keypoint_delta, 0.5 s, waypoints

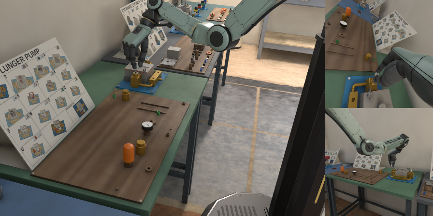R -80 539 1361, 0 100 -1, -72 0 -69, 3, tips 19 40 149, 21 69 151, 8 54 78, -13 51 69. Base. Camera 1458, 3 48 88, 100 -6 0

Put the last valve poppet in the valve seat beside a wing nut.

R495519515495500500501500507t501508498i501492498m500500500r500500500
